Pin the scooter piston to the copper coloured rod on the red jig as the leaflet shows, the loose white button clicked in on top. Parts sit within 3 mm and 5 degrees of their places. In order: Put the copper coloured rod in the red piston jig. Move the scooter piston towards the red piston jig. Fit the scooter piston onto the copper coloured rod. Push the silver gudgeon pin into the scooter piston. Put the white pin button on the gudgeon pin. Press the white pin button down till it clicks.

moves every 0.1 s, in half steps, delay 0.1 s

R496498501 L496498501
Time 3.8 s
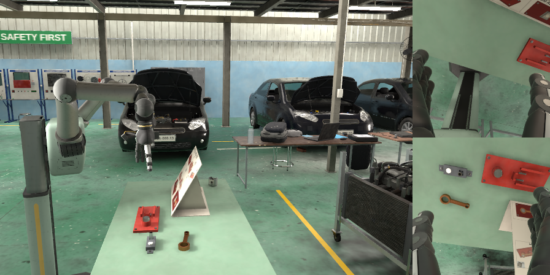C511 R438590583499600501463499593126t500425645i523574647m500574647r477574647e362513577 L421591698500600500536500407126t500576645i523426647m500426647r477426647e354514740

Li500498499r500498499
Li500490495r500490495
Li500486493r500486493
Li500480489r500480489
Li500485491r500485491
Li500487491r500487491
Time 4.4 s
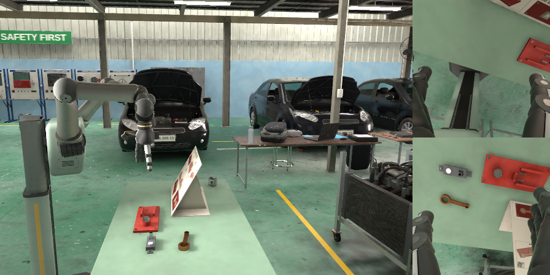C511 R438590583499600501463499593126t500425645i523574647m500574647r477574647e362513577 L421591698500600500536500407126t500576645i523408638m500426647r477408638e354514740

Li500491493r500491493
hold
hold
Ri500503499r500503499
Ri500511495r500511495
Ri500517491r500517491
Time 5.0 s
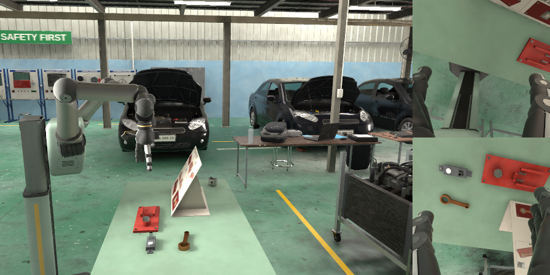C511 R438590583499600501463499593126t500425645i523575646m500574647r477575646e362513577 L421591698500600500536500407126t500576645i523398630m500426647r477398630e354514740

Ri500521487r500521487
Ri500516489r500516489
Ri500511492r500511492
Ri500507495r500507495
Ri500505496r500505496
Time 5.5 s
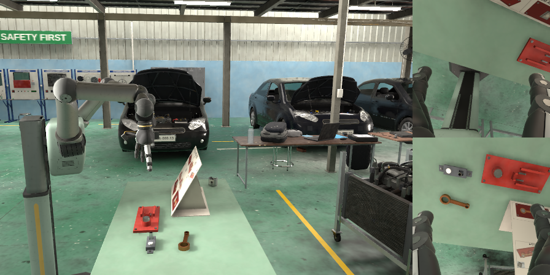C511 R438590583499600501463499593126t500424645i523600631m500574647r477600631e362513577 L421591698500600500536500407126t500576645i523398630m500426647r477398630e354514740

Ri500502498r500502498
R497494503 L496494501
R497482503i500503498r500503498e504484501 L496484501e503486497
R498466500i500502498r500502498e504468501 L497468503e504470499
R496454501i500503497r500503497e504458501 L497456503e503460495
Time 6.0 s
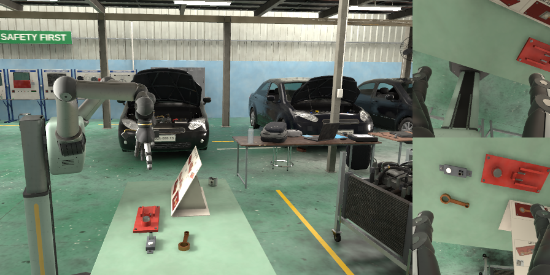C511 R438587583499600501463499593126t500424645i523601631m500574647r477601631e362512577 L421588698500600500536500407126t500576645i523398630m500426647r477398630e354513740

R496446501e503454505 L496446501e500456490
R496448501i500501499r500501499e505456505 L496448501e500458492
R496452501e505458503 L498452500e501460494
R499458502e504460501 L498460500e503462495
R499458502e504458501 L496460501e503460497
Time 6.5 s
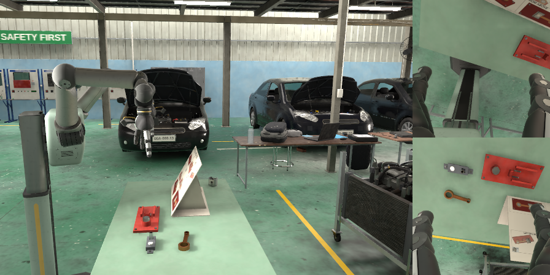C511 R438573583500600501464499593126t500424645i523603629m500574647r477603629e362497578 L421574698500600500536500407126t500576645i523398630m500426647r477398630e354498739

R496458501e504458501 L497458503e503460497
R496454501e504458501 L497454503e501458496
R496458501e504460499 L496460501e503462497
R496470501e507468494 L496472501e509468502
Re505482495 L496486501e506482501
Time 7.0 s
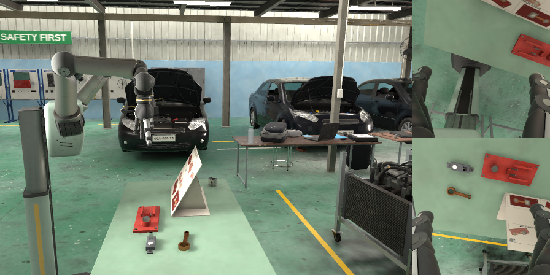C511 R438563583499600501463499593126t500424645i523603629m500574647r477603629e362488577 L421564698500600500536500407126t500576645i523398630m500426647r477398630e354489740

hold
hold
hold
hold
hold
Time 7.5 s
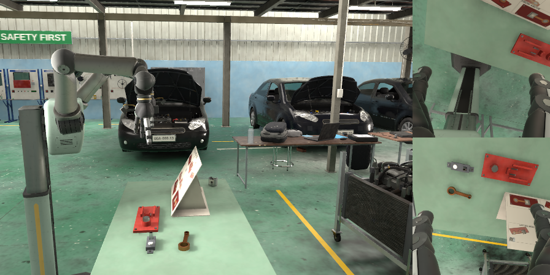C511 R438563583499600501463499593126t500424645i523603629m500574647r477603629e362486577 L421563698500600500536500407126t500576645i523398630m500426647r477398630e354486740

B502499495
B505497484
B508495471
B511493460
B514490450
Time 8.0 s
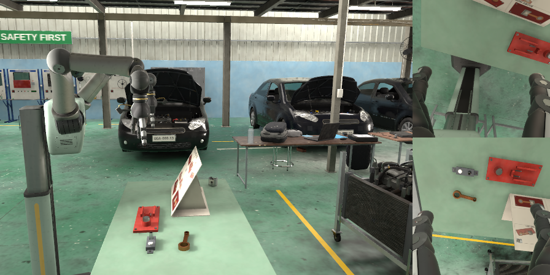C511 R434562575500600500469499595126t500424645i523603629m500574647r477603629e359485574 L425563691500600500530500405126t500576645i523398630m500426647r477398630e359486737

B517488442
B519487434
B520487429
B520486425
B520485425
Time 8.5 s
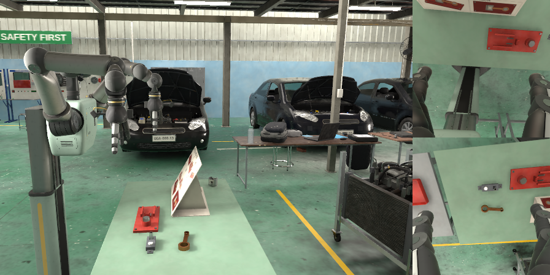C511 R418563542500600501493499600126t500424645i523603629m500574647r477603629e345486560 L436563657500600500506500400126t500576645i523398630m500426647r477398630e383486719

B521485424
B520486429
B519487432
B516488440
B514490447
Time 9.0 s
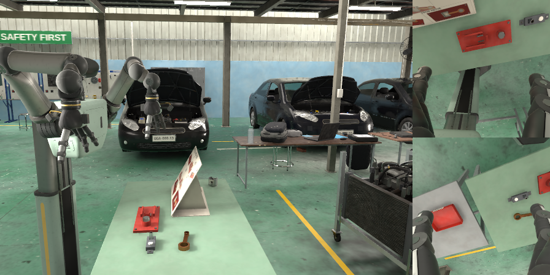C511 R387563509500600501522499597126t500424645i523603629m500574647r477603629e320486548 L438564614500600500477500403126t500576645i523398630m500426647r477398630e406486687

B512492457
B509495470
B505497482
hold
hold
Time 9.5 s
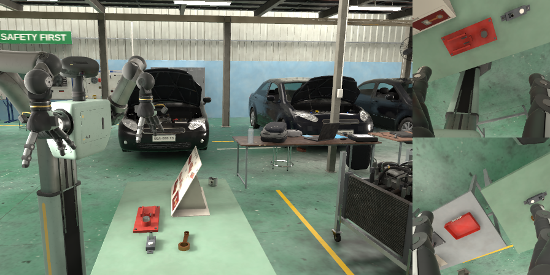C511 R374563501500600501532499595126t500424645i523603629m500574647r477603629e312485546 L436563599500600500467500406126t500576645i523398630m500426647r477398630e412486676

R498496506
hold
hold
hold
E509502
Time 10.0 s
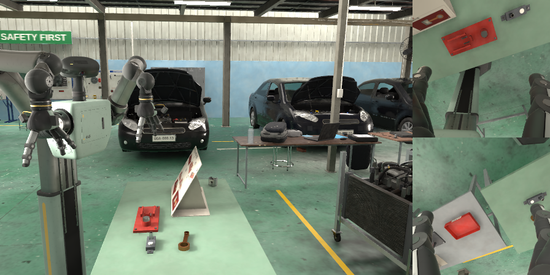C511 R374562501500600501532499595126t500424645i523603629m500574647r477603629e312485546 L436563600500600500467500406126t500576645i523398630m500426647r477398630e412486675

E533508
E567516
E599524
E622529
E629531
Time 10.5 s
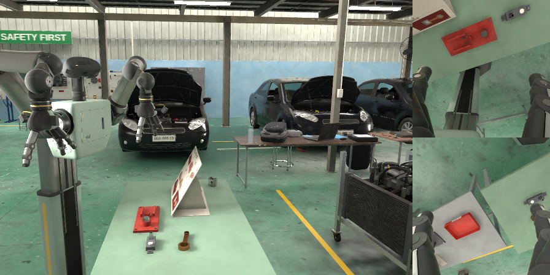C511 R374562501500600501532499595126t500424645i523603629m500574647r477603629e312485546 L436563600500600500467500406126t500576645i523398630m500426647r477398630e412486675

E621529
E598524
E563515
hold
hold
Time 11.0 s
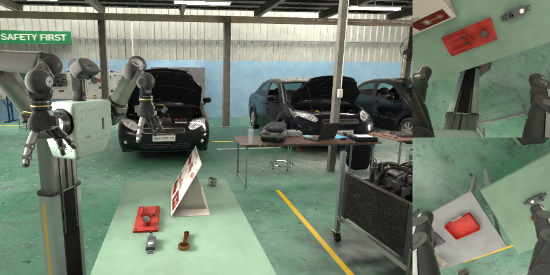C511 R374562501500600501532499595126t500424645i523603629m500574647r477603629e312485546 L436563600500600500467500406126t500576645i523398630m500426647r477398630e412486675

hold
hold
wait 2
R493512509500502500500t500501500m500499500 L509500517500500496500t500499500m500501500
R485532515500506500500t500504500m500496500 L525504536498500494500t500496500m500505500
R475558522500510500500t500508500m500492500 L546508559495500490500t500492500m500508500
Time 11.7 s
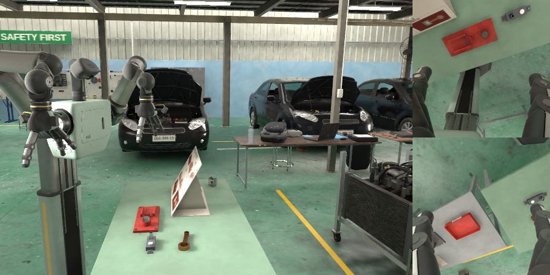C511 R374564502500600501533499594126t500425645i523603629m500573647r477603629e311486545 L437563601501600500467501406126t500575645i523398630m500426647r477398630e412486676

R468582528498512498500t500510500m500491500e455532483 L564512580495500484500t500490500m500510500
R466594534500514498500t500511500m500490500e455534483 L573514591495500482500t500489500m500510500
R465600539500518498500t500509500m500490500e458546475 L575514597493500484500t500491500m500510500
R471606538500520498500t500507499m500489499 L575516597491498487500t500493500m500510500
R475608538500520500500t500506499m500489499 L575518597491496487500t500494500m500511500
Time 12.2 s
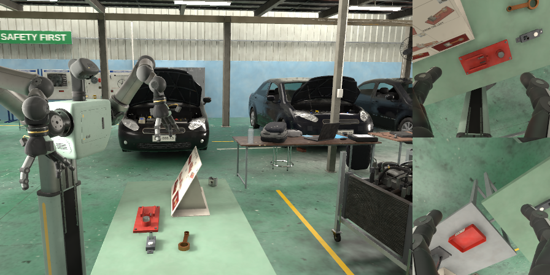C511 R365590510501600501546499589101t500439646i523603629m500558647r477603629e296499538 L457567624515599494467499405101t500561646i523398630m500442647r477398630e422485704

R483606537500520500500t500506500m500489500 L575520597491494489500t500494499m500511500
R487608539500520498500t500507500m500490498e491562461 L575522599491494489500t500493499m500504500
R495606542500522498500t500508500m500489493e503566458 L573522599491492493500t500493499m500504500
R503606546500524498500t500509500m500489489 L571522599492490495500t500492500m500504500e524546586
R513602545500524498500t500509498m500490487 L569526597490488497500t500501500i500499499m500505500r500499499e526558586
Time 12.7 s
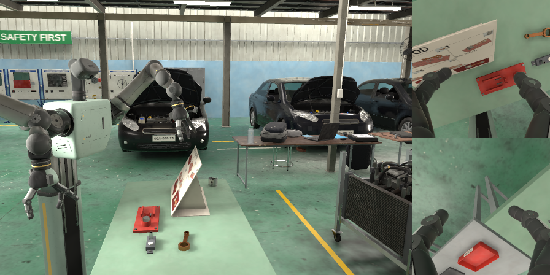C511 R362620521502600501563498577074t500448645i523603629m500540642r477603629e296516527 L478573650524596486473493404081t500552645i523398630m500453647r477398630e428493729

R527600546500526498500t500509495m500490491 L569530601490484499500t500490500i500501501m500521497r500501501e522562583
R542590549500528500500t500509492m500490495 L568532603490482501500t500500499i500499499m500501500r500499499e513556573
R551574546498526498500t500509489m500491498 L561530594490482503500t500497500e513558563
R545548537500520498500t500509487 L543524571492484503500t500497500m500499500e511548543
R532518522500512498500t500509491 L523516544496490502500t500486499i500502501m500520496r500502501
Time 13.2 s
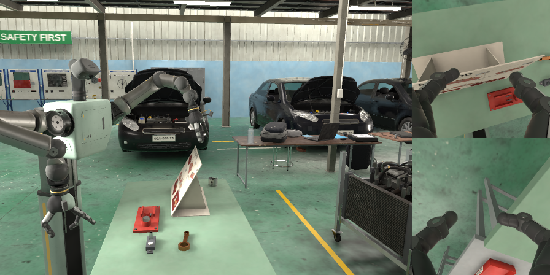C511 R372643532503600501579498561047t500461638i523603629m500526631r477603629e305539516 L496580673526595481486484402070t500548645i523399631m500461647r477399631e432506746

R525506514500510498500t500508495 L512508533498492502500t500498500i500498498m500497500r500498498
R523506514500510500500t500507499 L512508529498492502500i500496497m500490501r500496497
R523506514500510500500t500506500e528572498 L514510531498492502500i500497498r500497498
R527506516500508500500e534550498 L518512531498492502500i500497497r500497497
R527506516498508500500e538526495 L516512531496492502500i500499499
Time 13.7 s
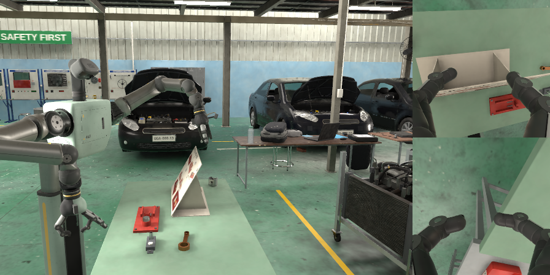C511 R380647537503600501585497552032t500473628i523603629m500523631r477603629e310559514 L502584683525595480495481402068t500544645i523398630m500458647r477398630e432511751

R529502516500510498500e542514497 L514512533496492504500i500498498r500498498
R531500516500510498500e540506495 L515514535496490504500
R533498516500508500500e544506495 L514514533496490504500
R535498514500508500500e546506497 L514514533496490504500e509526507
R533500514500508500500e544504497 L514514533498490504500r500497497e509528507
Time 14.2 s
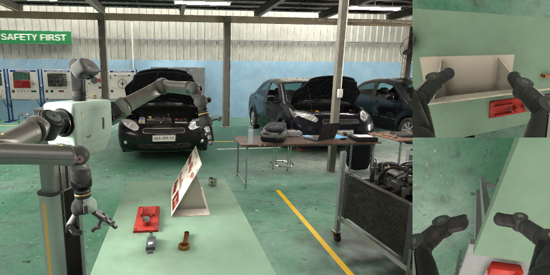C511 R390647541504600500590497544030t500475628i523603629m500523631r477603629e323563513 L507589692523595479505477403071t500545645i523399631m500456647r477399631e433516755

R537498515500510498500e546500499 L515518539498488504500
R564498524500514498500e572502501 L524530560495480508500
R592498529502520498500e605506509 L532548586491468515500
R611500534502522500500e621492515 L533564600491460519500
R613500534500520500500e622476523 L529568600491460521500
